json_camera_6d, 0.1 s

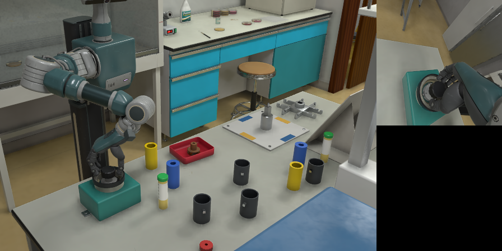R -239 135 1238, -1 89 46, -100 -1 0, 51, tips 15 14 124, 21 80 126, 4 80 125, -13 80 122, -28 82 110. Base. Camera 1656, 1 -89 -45
{"arm": {"position": [-0.239, 0.135, 1.238], "rotation": [-0.010, 0.458, -0.889, -1.000, -0.013, 0.004], "gripper": 0.051, "thumb": [0.015, 0.014, 0.124], "index": [0.021, 0.080, 0.126], "middle": [0.004, 0.080, 0.125], "ring": [-0.013, 0.080, 0.122], "little": [-0.028, 0.082, 0.110]}, "base": [0.000, 0.000, 0.000]}

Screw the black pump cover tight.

{"arm": {"position": [-0.239, 0.135, 1.238], "rotation": [0.437, 0.412, -0.799, -0.899, 0.188, -0.395], "gripper": 0.051, "thumb": [0.015, 0.014, 0.124], "index": [0.021, 0.080, 0.126], "middle": [0.004, 0.081, 0.126], "ring": [-0.013, 0.080, 0.122], "little": [-0.028, 0.082, 0.110]}, "base": [0.000, 0.000, -0.001]}
